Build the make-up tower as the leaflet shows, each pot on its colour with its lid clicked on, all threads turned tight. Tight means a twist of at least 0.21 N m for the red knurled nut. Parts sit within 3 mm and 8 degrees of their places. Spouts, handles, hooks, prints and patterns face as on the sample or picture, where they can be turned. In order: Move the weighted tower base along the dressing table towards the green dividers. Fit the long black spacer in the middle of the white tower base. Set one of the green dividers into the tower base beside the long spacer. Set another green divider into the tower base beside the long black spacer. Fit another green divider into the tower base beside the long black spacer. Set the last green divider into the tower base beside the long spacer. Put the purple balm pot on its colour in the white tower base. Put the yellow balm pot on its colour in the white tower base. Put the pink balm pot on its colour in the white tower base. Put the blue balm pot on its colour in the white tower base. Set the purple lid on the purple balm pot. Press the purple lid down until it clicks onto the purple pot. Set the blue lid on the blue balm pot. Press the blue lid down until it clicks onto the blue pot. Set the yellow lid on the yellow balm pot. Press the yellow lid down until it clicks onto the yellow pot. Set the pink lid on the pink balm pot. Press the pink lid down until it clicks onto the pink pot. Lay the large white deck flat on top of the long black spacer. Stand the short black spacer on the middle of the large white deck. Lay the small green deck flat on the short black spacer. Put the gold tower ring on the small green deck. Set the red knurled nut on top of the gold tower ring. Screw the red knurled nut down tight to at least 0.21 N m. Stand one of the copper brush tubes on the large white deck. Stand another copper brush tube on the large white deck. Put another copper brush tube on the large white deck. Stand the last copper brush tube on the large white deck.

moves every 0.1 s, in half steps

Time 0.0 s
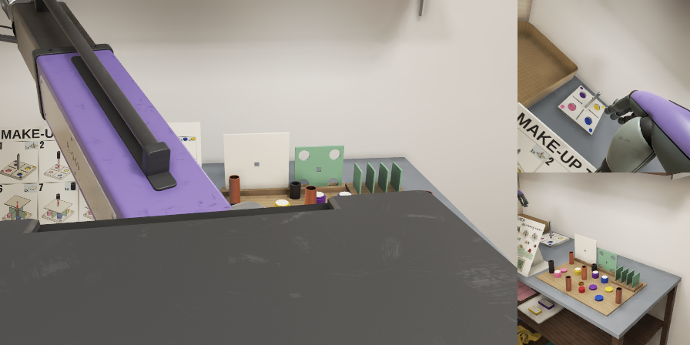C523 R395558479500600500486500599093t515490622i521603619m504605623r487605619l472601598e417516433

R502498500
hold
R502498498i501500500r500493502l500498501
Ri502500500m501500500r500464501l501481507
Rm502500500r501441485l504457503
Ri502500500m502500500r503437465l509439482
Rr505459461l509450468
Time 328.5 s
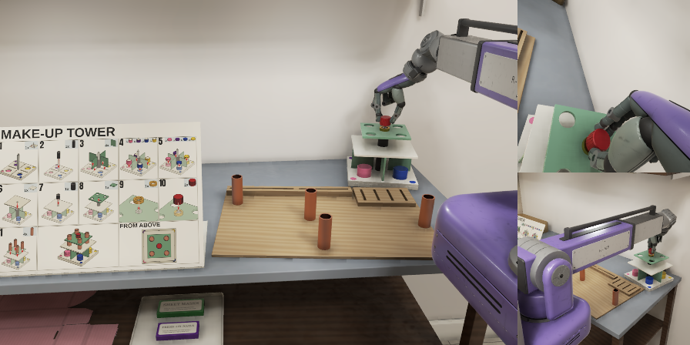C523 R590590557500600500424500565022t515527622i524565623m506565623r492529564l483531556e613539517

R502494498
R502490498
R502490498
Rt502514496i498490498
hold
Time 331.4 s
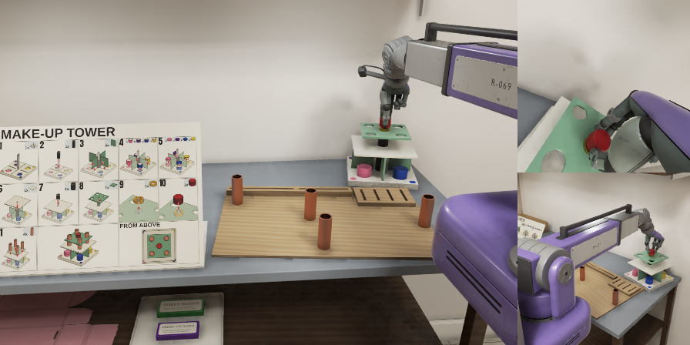C523 R590591558499600499537501593022t514527622i524564623m506565623r492529564l483531556e589540506

R503498496500612498500
R501498496500612498500
R501500496500612498500
R501500496500612498500
R501498496498612498500
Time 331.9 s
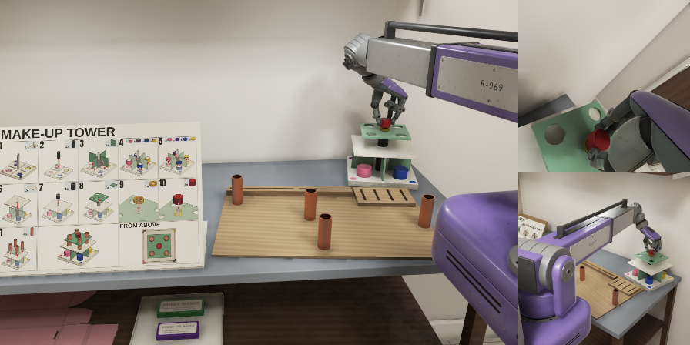C523 R590591558499600501598500522022t515527622i524564623m506565623r492529564l483531556e571540523

R502498498498604500500t501511497i499492498m500496498
R502498498498560500500t500504499i500497499m500499499r500500499
R502498498498506500500t500499500i500501500m500501500r500500501l501500500
R502498498498448500500r499500500l499500500
R502498498498408500500t500499500i499501500m500501500r500500499l499500500
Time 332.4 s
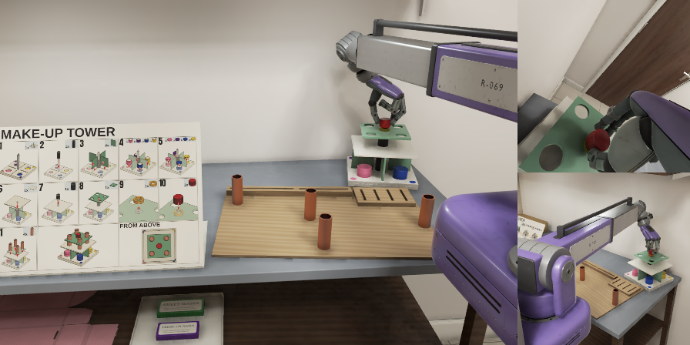C523 R590591558500600500600500490025t515526622i524566623m506566623r492529565l483531556e569540532

R502498498500388500500m500501500r500500499l500500501
R500498500502382500500t500497500i500503500m500503500l501500500
R500498500502382500500m500503500
R502498498502380500500t500498500i500502500
R502498498502380502500t500501500r500500502l500500502
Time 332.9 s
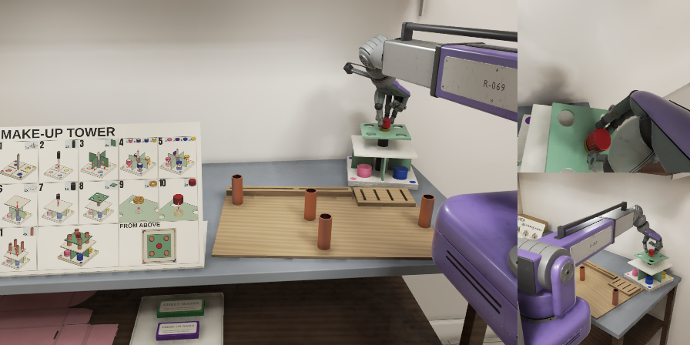C523 R590592558500600499570501571031t515523622i524569623m506569623r492529564l483531556e581540510

R502496498502382502500i500502500r499501507l500500505
R502496500502382502500i500501500r499501506l500501510
R502496500504382501500m500501500l500501507
R502496500504382501500r500501503
R502496500502380502500r500501503l500500502
